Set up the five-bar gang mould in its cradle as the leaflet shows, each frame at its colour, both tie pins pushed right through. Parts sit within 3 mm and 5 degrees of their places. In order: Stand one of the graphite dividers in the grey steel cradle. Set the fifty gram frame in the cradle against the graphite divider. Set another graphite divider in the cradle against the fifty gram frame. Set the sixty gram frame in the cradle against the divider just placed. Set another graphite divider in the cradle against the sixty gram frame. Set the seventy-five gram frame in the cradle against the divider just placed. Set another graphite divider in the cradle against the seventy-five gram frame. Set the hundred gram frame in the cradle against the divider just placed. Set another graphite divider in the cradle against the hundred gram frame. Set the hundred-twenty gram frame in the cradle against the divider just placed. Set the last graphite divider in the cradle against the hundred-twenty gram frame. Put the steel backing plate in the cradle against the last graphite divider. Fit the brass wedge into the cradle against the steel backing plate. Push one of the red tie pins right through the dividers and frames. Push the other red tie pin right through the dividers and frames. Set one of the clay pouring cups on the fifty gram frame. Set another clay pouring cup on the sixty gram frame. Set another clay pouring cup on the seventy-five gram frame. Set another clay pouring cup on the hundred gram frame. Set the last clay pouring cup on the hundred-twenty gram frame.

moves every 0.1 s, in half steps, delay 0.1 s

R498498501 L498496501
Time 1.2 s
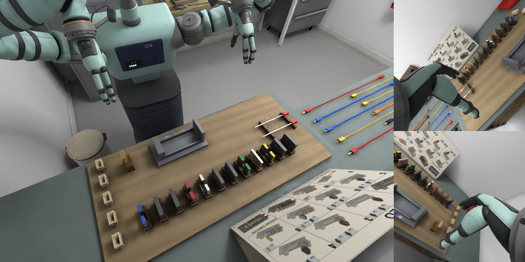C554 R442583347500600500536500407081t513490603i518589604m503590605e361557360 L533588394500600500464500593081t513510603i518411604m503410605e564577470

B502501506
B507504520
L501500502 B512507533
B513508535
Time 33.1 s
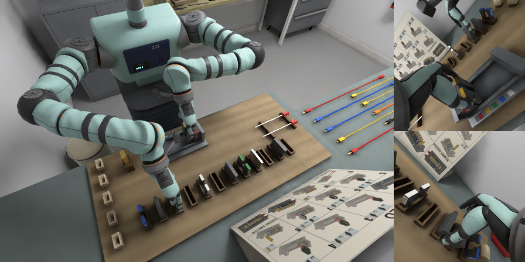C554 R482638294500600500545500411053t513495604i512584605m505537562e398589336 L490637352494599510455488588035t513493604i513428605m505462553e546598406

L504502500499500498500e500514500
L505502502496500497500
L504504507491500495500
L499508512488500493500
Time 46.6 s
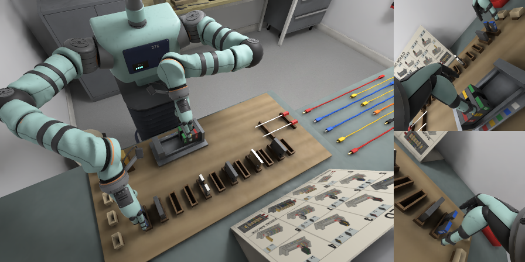C554 R459638283500600500546500411052t513495604i512583606m505537562e381589337 L489630347499600499455500589053t513505604i513416605m505463557e544594404

L585504436m500500503
L584506435m500500502
L582506435499498498500
L579510439
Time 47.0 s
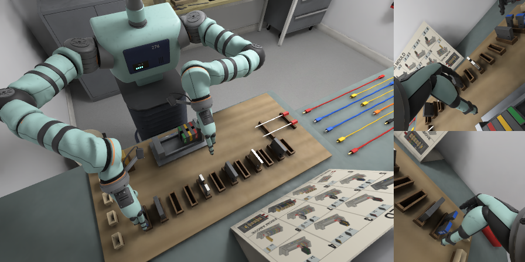C554 R459638283500600500546500411052t513495604i512583606m505537562e381589337 L505629335499600500455499589053t513505604i513416605m505463561e547601407

L575518443
L568526449
L546532466
L522532485
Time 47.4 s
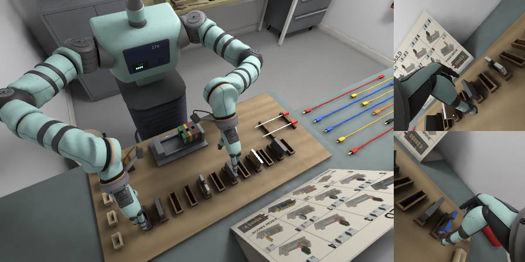C554 R459638283500600500546500411052t513495604i512583606m505537562e381589337 L523633320499600501454499589053t513505604i513416605m505463562e546605406

L507518496
hold
L499498503
hold
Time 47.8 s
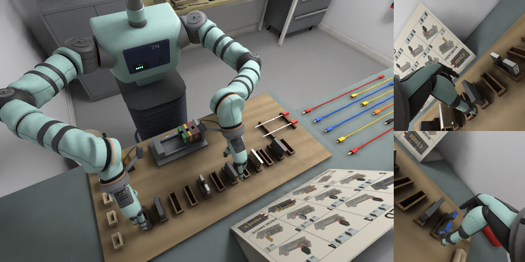C554 R459638283500600500546500411052t513495604i512583606m505537562e381589337 L526638317499600500454500589053t513505604i513416605m505463562e546608406

L499500503t500496500i500503500
L499512503t500491500i500509500
L499524503t500487500i500512500
L497528504502502499500t500488500i500511500
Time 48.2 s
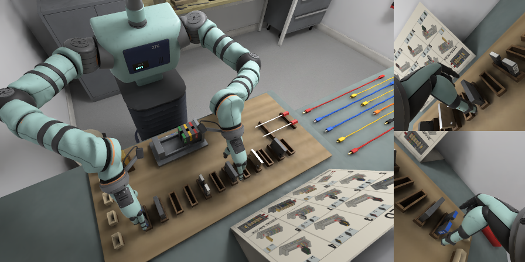C554 R459638283500600500546500411052t513495604i512583606m505537562e381589337 L526639317500600500454500589048t513502604i513420606m505463562e546609406

L498528505t500497500i500502500
L500516504t500493500i500507500m500500499
Lt501487500i501514500m500500497
Lt501484499i501517499
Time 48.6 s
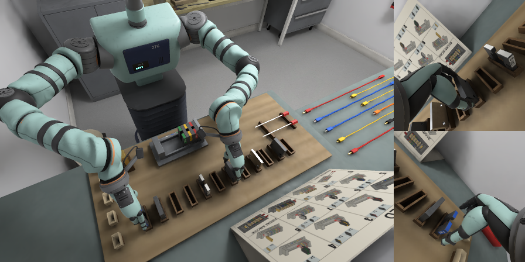C554 R459638283500600500546500411052t513495604i512583606m505537562e381589337 L526645317500600501455500589037t513494604i513426605m505463562e545612406

Lm500500497
Lt501484498i501518498m500500497
hold
Lm500500497
hold
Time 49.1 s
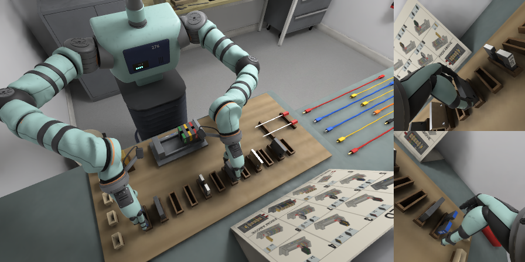C554 R459638283500600500546500411052t513495604i512583606m505537562e381589337 L526645317500600501455500589035t513494604i513429605m505463557e545612406

hold
Lt500483499i501516499m500500498
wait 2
Lm500499498
L501494502
L501480502
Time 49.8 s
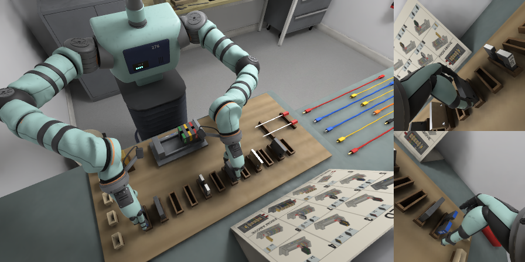C554 R459638283500600500546500411052t513495604i512583606m505537562e381589337 L526645317500600501455500589035t513493605i513428605m505463554e546612406

L499462503
L497436504
L493418508
L475416521
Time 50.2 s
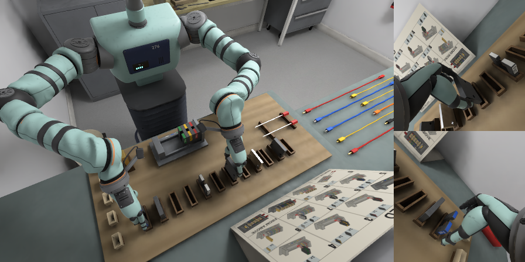C554 R459638283500600500546500411052t513495604i512583606m505537562e381589337 L526635317500600500455500589036t512493605i513428606m505462553e545608406

L454426534503500501500
L436450547505500502500
L423476556506500504500
L417490558506500504500
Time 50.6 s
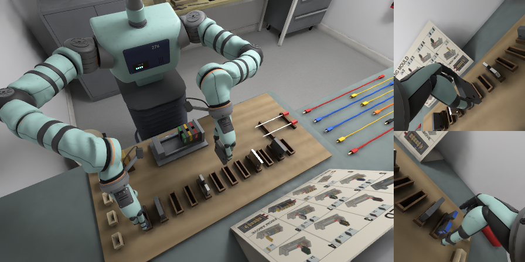C554 R459638283500600500546500411052t513495604i512583606m505537562e381589337 L517623324499600502455498589036t512493605i513428606m505462553e545600405

L417494558506500504500
L417496558506500504500
L415496559506500504500
L421496557505500502500
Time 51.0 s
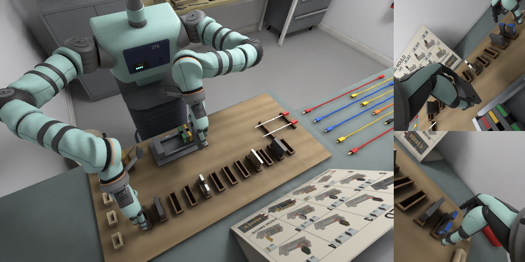C554 R459638283500600500546500411052t513495604i512583606m505537562e381589337 L497622337497600506455493589036t512493605i513428606m505462553e543594404

L428498553506500504500
L444498541506500504500
L464496526506500504500
L483496515
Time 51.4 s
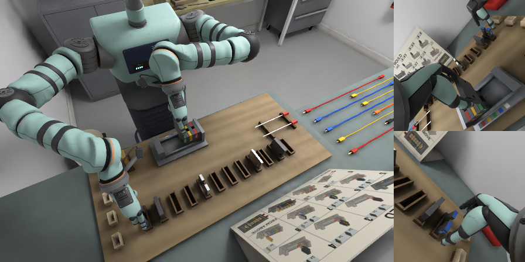C554 R459638283500600500546500411052t513495604i512583606m505537562e381589337 L483622347496599510455489589036t512493605i513428606m505462553e539587401

hold
hold
hold
hold
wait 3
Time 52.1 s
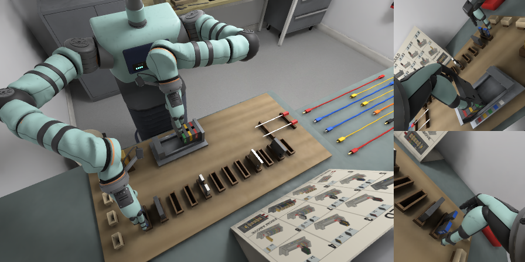C554 R459638283500600500546500411052t513495604i512583606m505537562e381589337 L481622348495599511455488589036t512493605i513428606m505462553e538586401

L502524504498500501500
L502552504497500504500e510556497
L504562505e510566497
L504560505
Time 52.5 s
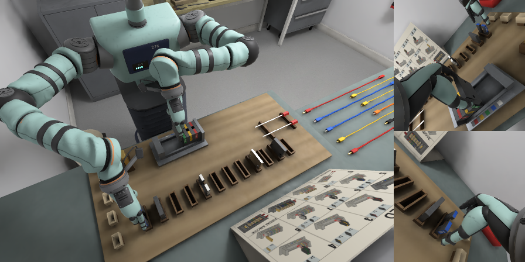C554 R459638283500600500546500411052t513495604i512583606m505537562e381589337 L481630348493599510455488589036t512493605i513428606m505462553e539591401

L504542505
L504518505
L506504504
L507500501
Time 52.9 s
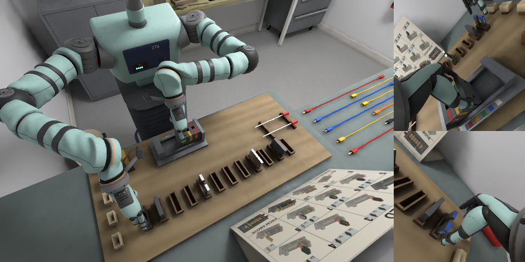C554 R459638283500600500546500411052t513495604i512583606m505537562e381589337 L482638348493599510455488589036t512493605i513428606m505462553e540599401

L506502504495500498500
L504506509491500495500
L499510512488500493500
L496512511488500493500
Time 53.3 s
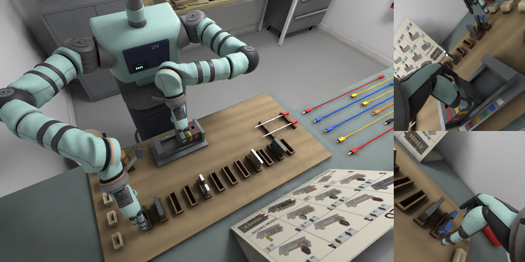C554 R459638283500600500546500411052t513495604i512583606m505537562e381589337 L483639349495600506455493589036t514494605i513429606m505462553e541600402

L497510508491500495500
L497506508494500496500
L498502505
hold
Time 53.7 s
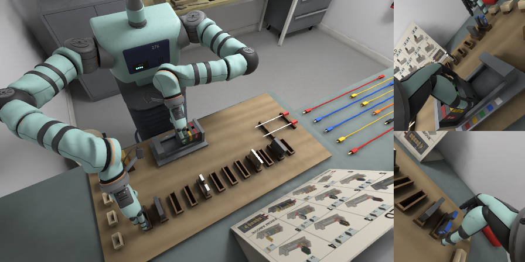C554 R459638283500600500546500411052t513495604i512583606m505537562e381589337 L483642350499600499455500589036t513493605i513428606m505462553e541601402

hold
R504510503t500503500i501500500 Lt501487499i501512499
R504524503t500509500i500494499 L500498504t500496500i500504500
R504528503t500513500i500491499 L500496504t500501500i500499500
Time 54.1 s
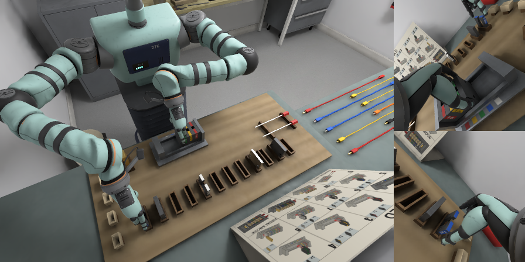C554 R459639283500600500546500411052t513495604i512583606m505537562e381589337 L483642350499600499455500589036t513493605i513428606m505462553e541601401

R504524505t500512500i500492499 Lt500502500i500499500
R502512504t500505500i500492499 L501494502t500502500i500499500
Rt500501500i500499500 L501490502t500502500i500498500
Rt501506500i501493500m500500499 L500472504t500506500i500495500m500500501
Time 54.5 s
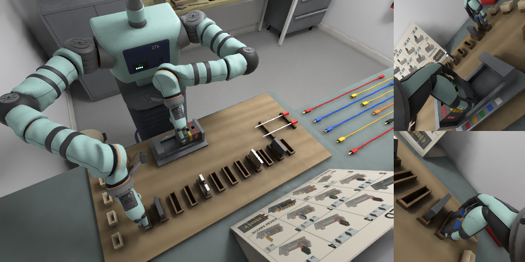C554 R460645283500600500546500411037t513506604i512574605m505537562e382592336 L483641349499600499455500589039t513496605i513426605m505462553e541600401

Rt501514499i501488500m500500497 L504452503t500510500i500491500m500501505
Rt501518498i501483499 L527440500t500508500i500492500m500502506
Ri501483499m500500497 L556440497m500501506e536486529
Rt500518498i501482498m500500497 L581460494m500500505
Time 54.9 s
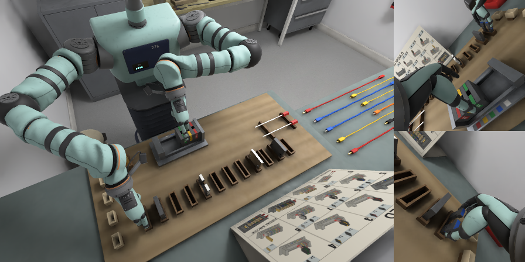C554 R460645283500600500546500411035t513507604i512573605m505537560e382592336 L486631349499600499455500589052t513505605i513417605m505464558e542594403

L600486491
Rm500500497 L607498490m500500503
Rt501518498 L607502490
L605502491e540536550
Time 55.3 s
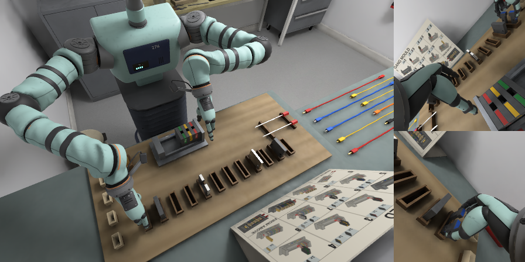C554 R460645283500600500546500411034t512507604i512572605m505537556e382592336 L508628347499600500455500589053t513505605i513416606m505464562e554597413

Ri502482499m500500498 L605502491e534534546
L605502491e527526542
R499494503 L605502491501498497500e523520538
R499480503m500501498 L605502491
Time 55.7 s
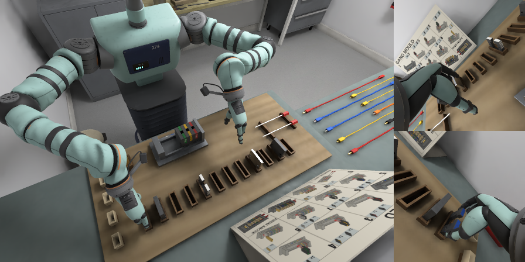C554 R460644283500600500546500411034t513507604i513572605m505537555e382592336 L528629345498600500455500589053t513505605i513416606m505464562e562604424

R499462503 L603502492
R500436504 L603500492
R503416510 L603504492
R510416533 L597512493
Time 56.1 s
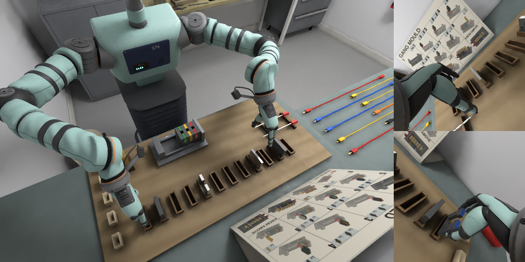C554 R460634283500600500546500411035t513507604i513572605m505538553e381588337 L555630342499600500455499589053t513505605i513416606m505464563e566606431

R516430557503500501500 L586522494
R523454578504500503500 L556530495
R527478591505502502500 L526530498
R528490598505500502500 L506516499
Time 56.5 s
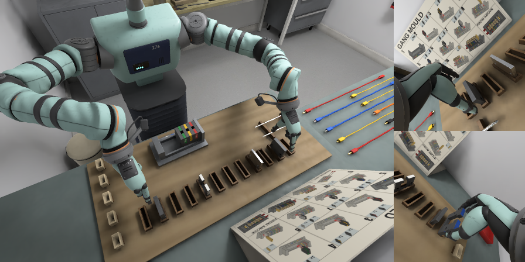C554 R464623294499600501546501411035t513508604i513572605m505538553e381580339 L570635340499600500454499589053t513505605i513416606m505464563e566609433

R529494600505500502500 L498504501
R529498601506500504500
R529498600506500504500
R529496600505500502500
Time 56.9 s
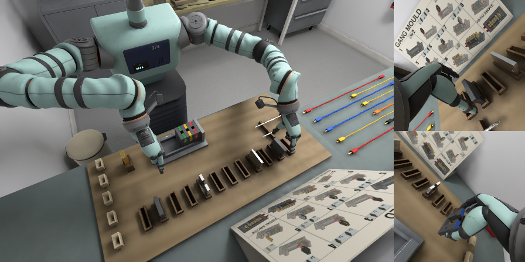C554 R471622318497600505545506411035t513508604i513572605m505538553e385575339 L571638340500600500454500589053t513505605i513416606m505464563e566611434

R528496598505500502500
R528498593505500502500e547496500
R526498585505500502500
R518498565505500502500
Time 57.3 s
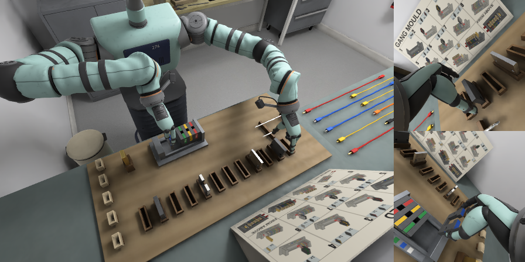C554 R476621336496600508545509411035t513508604i513572605m505538553e393572340 L571638340500600500454500589053t513505605i513416606m505464563e566611434

R510496544505500502500
R504496522
hold
Rt503518498
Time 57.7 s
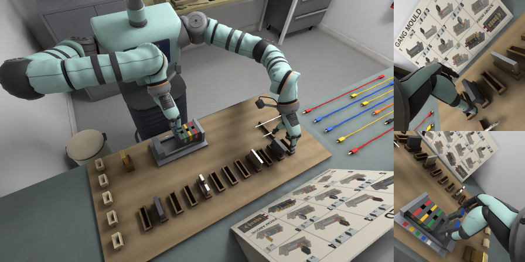C554 R479621347494599511544512411035t513508604i513572605m505538553e399571341 L571638340500600500454500589053t513505605i513416606m505464563e566611434

hold
hold
hold
R496498500 L496494502
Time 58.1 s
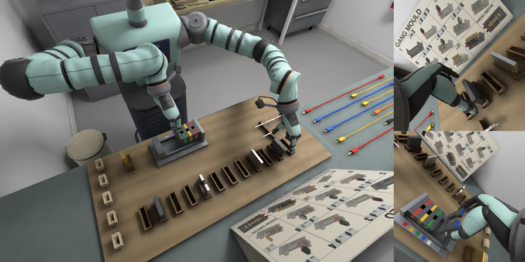C554 R479621347495599511545512411035t514508604i513572605m505538553e399571341 L571638340500600500454500589053t513505605i513416606m505464563e566611434

Rt500518498 L496494500
hold
hold
hold
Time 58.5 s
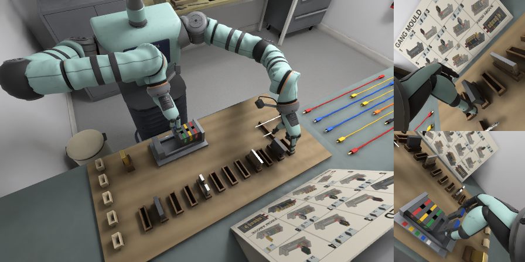C554 R479622347495599511545512411035t514508604i513572605m505538553e399571341 L571638340500600500454500589053t513505605i513416606m505464563e566610433

R499524503498498501500
R502550504499496503500
R502560504
R502558504
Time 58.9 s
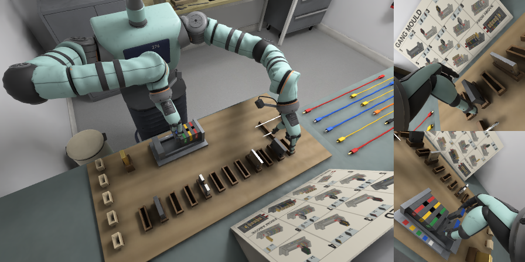C554 R480629347493599510546512412035t514508604i513572605m505538553e400574340 L571638340500600500454500589053t513505605i513416606m505464563e566610433

R502540504
R502520504
R503506501
R502502499499500498500
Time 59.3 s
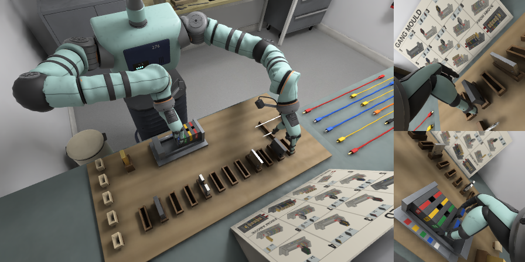C554 R480637347493599510546512412035t514508604i513572605m505538553e402579339 L571638340500600500454500589053t513505605i513416606m505464563e566610433

R502502504494500496500
R502506508491500495500
R498510510488500495500
R494512510486500494500
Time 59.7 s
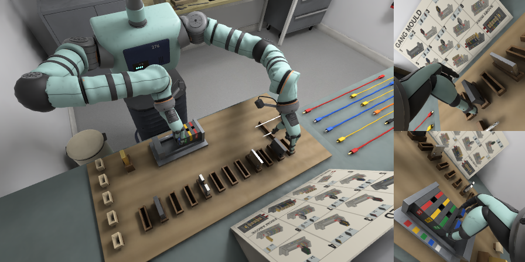C554 R481638347496600506546507412035t511507604i513572605m505538553e403579339 L571638340500600500454500589053t513505605i513416606m505464563e566610433

R495510509488500495500
R496506506
R497502504
hold
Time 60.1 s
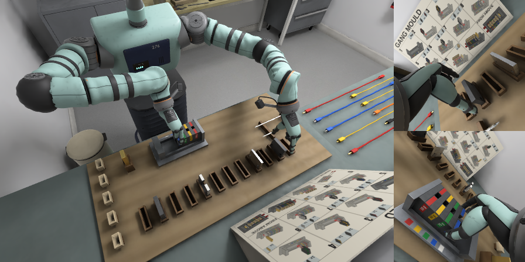C554 R480641348499600499546500411035t513507604i513572605m505538553e404579339 L571638340500600500454500589053t513505605i513416606m505464563e566610433

hold
Rt501513499i501486499 L496512502t500498500i500502500
Rt500505500i500495500 L496526502t500492500i500507500
R499496503t500499500i500501500 L496528502499500498500t500489500i500511500
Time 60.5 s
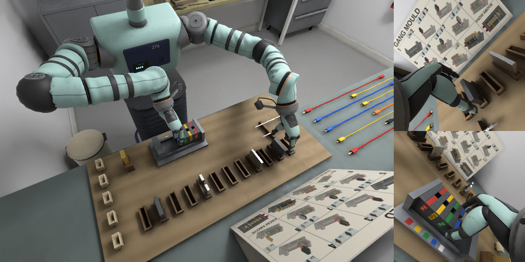C554 R480641348499600499546500411035t513507604i513572605m505538553e404579339 L571640340500600500454500589051t513504605i513418606m505464563e566611434

R499494503t500499500i500501500 L496526502t500489500i500510500
R498492501t500498500i500502500 L496514502t500490500i500509500
R498488501t500498500i500502500 Lt500498500i500502500m500500499
R496472502t500493500i500505500m500500501 Lt501492500i501508500m500500498
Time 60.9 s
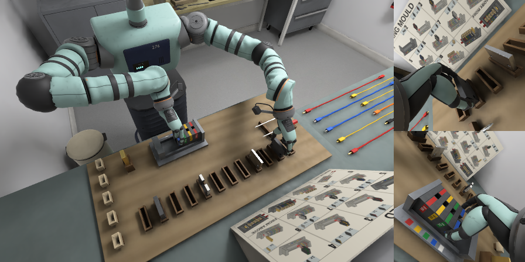C554 R480640349498600500546500411039t512505604i512575605m505538553e404579339 L571645340500600500454500589037t513494605i513427606m505464563e566614434

R496454497t500489500i500510500m500499505 Lt501486499i501515499m500500497
R498442477t500491500i500507500m500498506
R500438449499500498500m500499506 Lt501484498i501517498m500500497
R500456422m500500505 Li501518498m500500497
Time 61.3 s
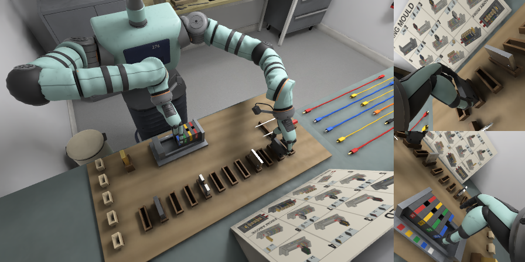C554 R480630345499600499546500411052t512495604i512584605m505536557e401574340 L571645340500600500454500589035t513493605i513428606m505464560e566614434

R499480402e476520492 Lt500483498
R498492396m500500503 Li501517499m500500497
R500496395502502499500
R500496395m500500501
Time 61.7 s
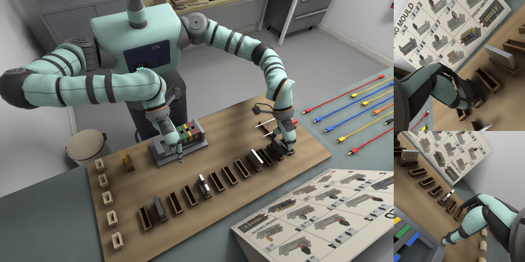C554 R481626326499600500546500411053t512495604i512583605m505536561e395576339 L570645340500600500454500589035t512493604i512428605m505464557e566614434

R499500398 Lt501483499m500500498
R499506402
R499514411 L499494503
R499522438 L498480501m500499499
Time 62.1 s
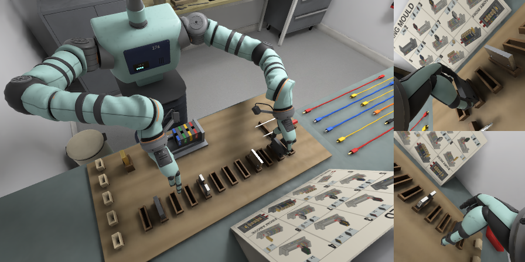C554 R481627304499600501546502411052t512495604i512583605m505536562e396580337 L570645340500600500454500589035t512493604i512428606m505463554e566614434

R498526470 L498458501
R499514489 L495430503
R497502499 L487410504
L460414504
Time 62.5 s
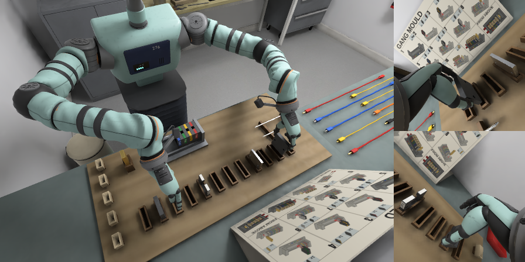C554 R482631294499600501546501411052t512495604i512583605m505536562e399584337 L570634340500600500454500589036t512493605i512428606m505463553e566610433

R497498504499500498500 L431432505503500501500
L410458506
R498498501 L396480506503500501500
L392492506504500503500
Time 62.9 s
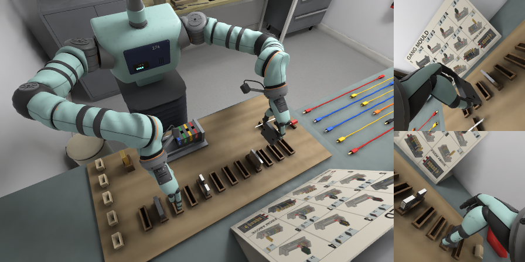C554 R482631294500600500546500411052t512495604i512583605m505536562e398585337 L554622341500600501454499589036t512493605i512428606m505463553e565603430

L393496508504500503500
L393496508504500503500
L393496508504500503500
L393496508504502503500
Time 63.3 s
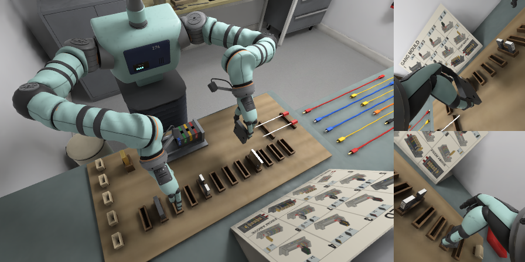C554 R482632294500600500546500411052t512495604i512583605m505536562e398585337 L534622342499600503454497589036t512493605i512428606m505463553e561599423

L393494508504502503500
L393494508504500503500
L393496508505500502500
L393496508504500503500e444480449
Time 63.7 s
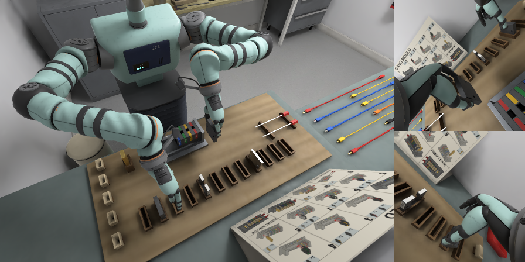C554 R482632294500600500546500411052t512495604i512583605m505536562e398585337 L508622343498600506454494589036t512493605i512428606m505463553e553593413

L394494507504500503500e441484451
L399496507504500503500
L408496507504500503500
L430494507504502503500
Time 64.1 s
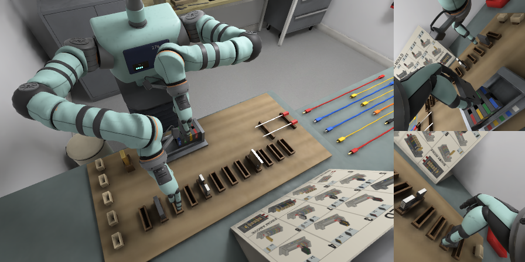C554 R482632294500600500546500411052t512495604i512583605m505536562e398585337 L485622345496600509454490588036t512493605i512428606m505463553e540587402

L453496505
L478496504501500502500
hold
hold
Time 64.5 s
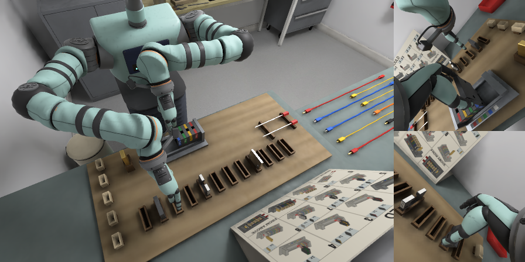C554 R481632294500600500546500411052t512495604i512583605m505536562e398585337 L476622345496599511455488588036t512493605i512428606m505463553e532584398

hold
L499496503
hold
R500496504
hold
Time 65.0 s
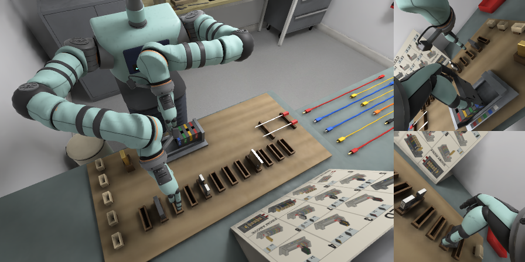C554 R482632294500600500546500411052t512495604i512583605m505536562e398585337 L476622345495599511455488588036t512493605i512428606m505463553e532584398

hold
L502524504498500505500
L504552505497500508500
L506564504e515564499
